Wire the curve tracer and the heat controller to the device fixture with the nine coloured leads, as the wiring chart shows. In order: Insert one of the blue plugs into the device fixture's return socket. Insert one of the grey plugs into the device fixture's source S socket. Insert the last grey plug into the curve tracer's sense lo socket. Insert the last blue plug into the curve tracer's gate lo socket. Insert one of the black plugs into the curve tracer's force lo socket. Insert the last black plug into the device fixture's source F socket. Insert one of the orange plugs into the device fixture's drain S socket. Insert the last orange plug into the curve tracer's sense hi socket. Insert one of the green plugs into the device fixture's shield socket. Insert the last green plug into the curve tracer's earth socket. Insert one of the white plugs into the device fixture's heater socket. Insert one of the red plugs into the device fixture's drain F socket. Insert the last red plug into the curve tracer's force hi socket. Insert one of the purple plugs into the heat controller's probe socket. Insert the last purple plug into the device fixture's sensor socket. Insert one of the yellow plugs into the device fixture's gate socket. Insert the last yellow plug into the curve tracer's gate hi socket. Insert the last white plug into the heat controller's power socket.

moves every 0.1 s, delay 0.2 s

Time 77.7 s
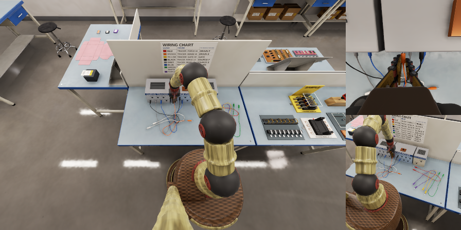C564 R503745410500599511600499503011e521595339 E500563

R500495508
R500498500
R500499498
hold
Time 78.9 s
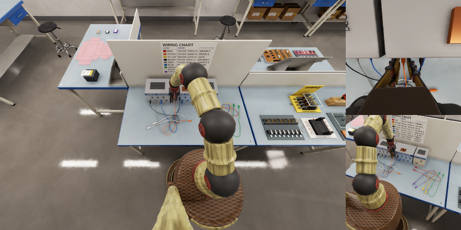C564 R503745411500599511600500503026e521594338 E500563

R501484491
R503477481500502500500
R507476468500505500500
R514484461499514500500
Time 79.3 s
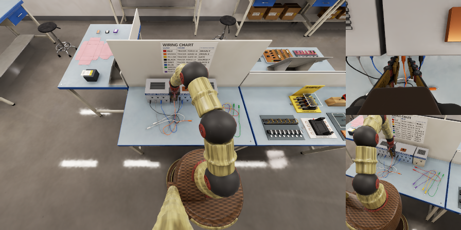C564 R503741408500599512600500503026e522588335 E500563

R521495464497526500500
R526504470496534501500
R528506473497538501500
R529504473497538501500
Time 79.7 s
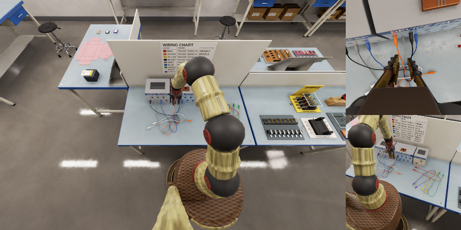C564 R510736395502600509597500475026e525581331 E500563

R528502471497538502500
R528500471498538502500
R528500471498538502500
R528501473498538502500
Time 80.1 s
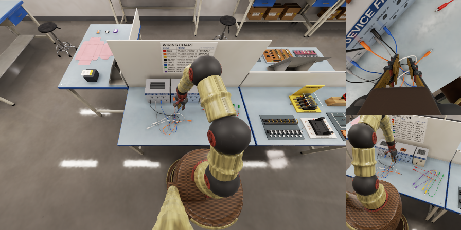C564 R521739382503600504568501426026e531578328 E500563

R527506473498538502500
R523513478499533502500
R516523484500526501500
R509524490500517501500
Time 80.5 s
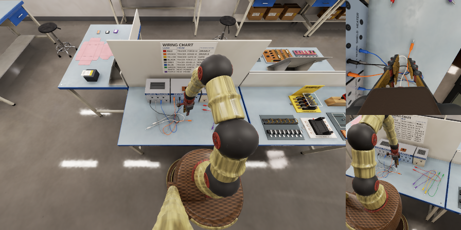C564 R532741371501600500517500402026e538578327 E500563

R507518491
R506508494500502500500
hold
hold
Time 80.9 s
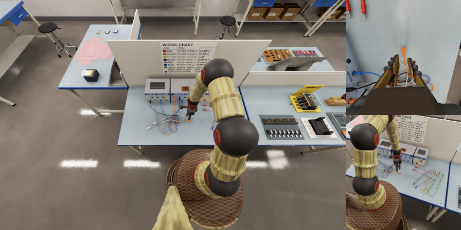C564 R536750367500600500497500400026e540583329 E500563

hold
hold
R501508499500499500495
R502519498500498500500
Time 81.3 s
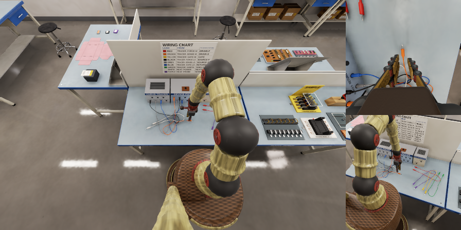C564 R537750367500600500496500400026e540583330 E500563

R502527498500498500500
R501528499501498500500
R501523499
R501515498
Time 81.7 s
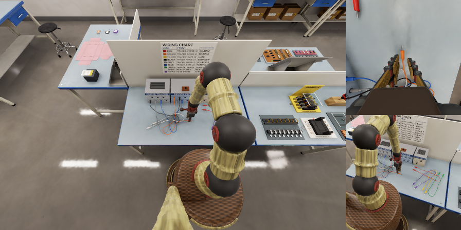C564 R537760367500600499499499400026e540593334 E500563

R501506500
hold
R501501498500500500479
hold
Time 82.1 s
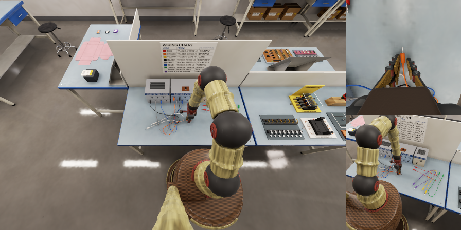C564 R537765367500600500499500400021e540596336 E500563

hold
hold
hold
hold
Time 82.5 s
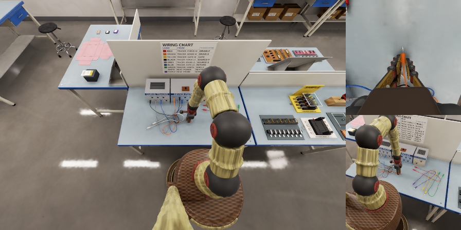C564 R537765367500600500499500400012e540596336 E500563

hold
hold
hold
hold
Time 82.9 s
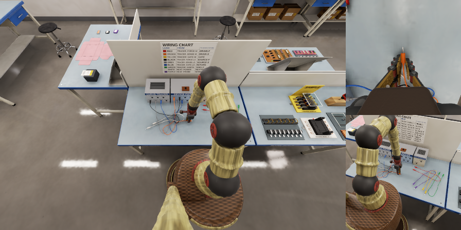C564 R537765367500600500499500400011e540596336 E500563

R501487499
R501473500500499500500
R500457500500494500500
R498449499500487500500
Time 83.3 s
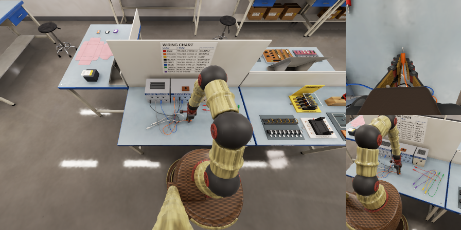C564 R537760366500600500500500400011e540592333 E500563

R489450503500479499500
R478459507499473498500
R464473513499471498500
R454486517499470499500
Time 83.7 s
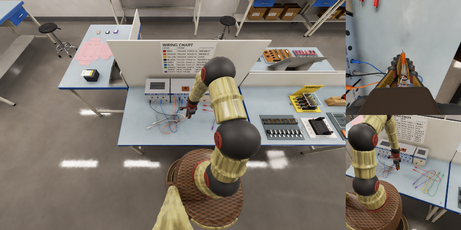C563 R532741369501600501528501404011e536576326 E500563

R450494517500470499500
R450497517501470500500
R451497516501471500500
R451497516501471500500
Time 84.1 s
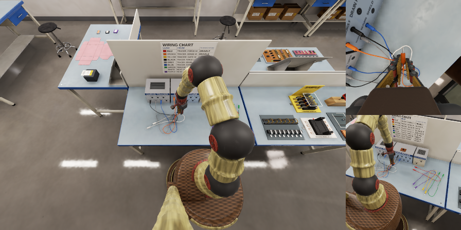C564 R512737376503600502567499426011e524577325 E500563

R451498516502471500500
R451499517502470501500
R451499517501470501500
R450499518501472501500
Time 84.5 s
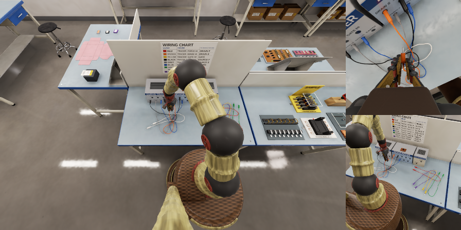C564 R490737384503600505592499461011e512581326 E500563

R450502518502476501500
R454505519502481501500
R467511525501489501500
R483516529501496501500
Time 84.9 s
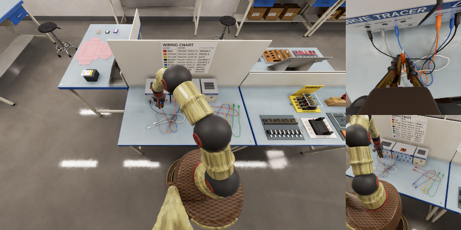C564 R469739392501600507600499497011e502589328 E500563

R495513526
R501505519
R502499509
hold
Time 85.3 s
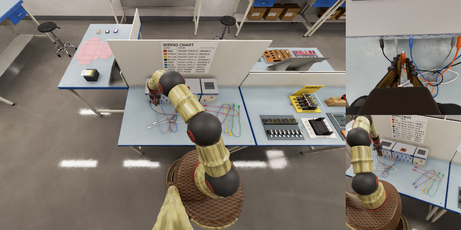C564 R464745402500600507600500501011e500600332 E500563

R501498498
hold
hold
R502498504500499500500
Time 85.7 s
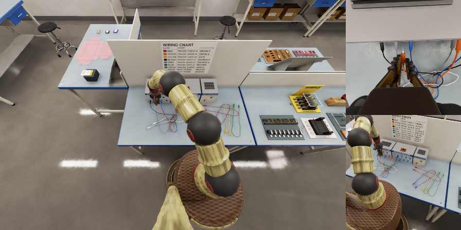C564 R464745403500600508600500501011e500600333 E500563

R503497508
R502497509
R502498507
R501497506
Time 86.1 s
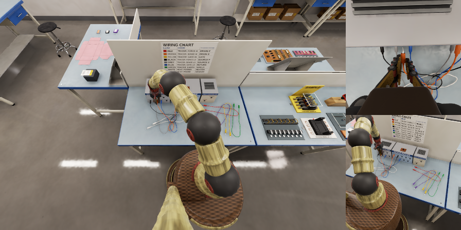C564 R464745406500600507600500502011e500602334 E500563

R501497505
R501498503
hold
hold
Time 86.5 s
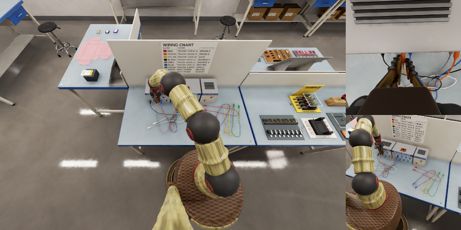C564 R464745409500600507600500501011e501603335 E500563

R501497506
R500496511
R500494514
R500493513
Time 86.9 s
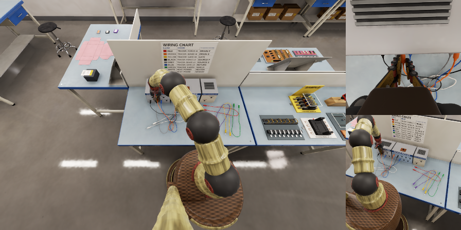C564 R464744411500600506600499501011e501605337 E500563

R500495508
R500499499
R500499497
hold
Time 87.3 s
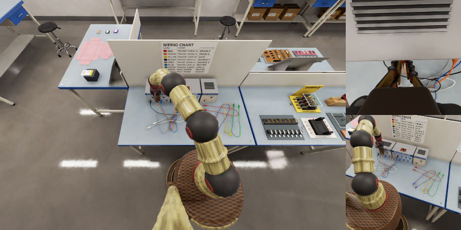C564 R464745412500600507600500501011e501605337 E500563

hold
R501498498500500500515
hold
hold
hold
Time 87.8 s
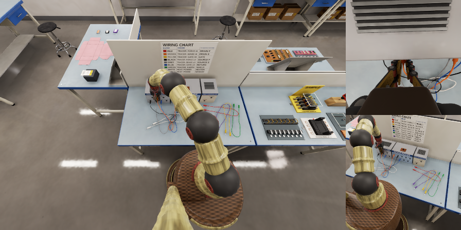C564 R464745411500600508600500501011e501605336 E500563

hold
hold
hold
hold
